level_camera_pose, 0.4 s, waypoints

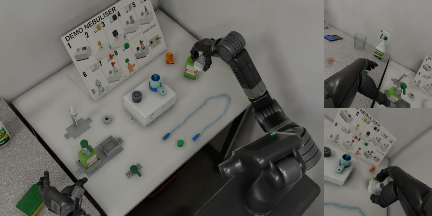R 196 1110 878, 1 100 0, -55 0 84, 39, tips 15 18 124, 24 73 125, 6 73 125, -10 41 57, -21 40 52. L -242 1090 410, 9 57 81, 99 0 -12, 96, tips 15 12 123, 21 -106 124, 4 -106 125, -13 -107 122, -28 -104 102. Base. Camera 1322, 4 85 52, 100 -5 0
R549777469501600500445500584039t500500500i500500500m500500500r500500500l500500500 L439773352509557581599500488096t500500500i500500500m500500500r500500500l500500500 B500500500

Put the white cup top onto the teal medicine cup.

R522778466500600500415500553025t502529493i498486496m500484495r499502499l500501499 L439773352510557581599500488096
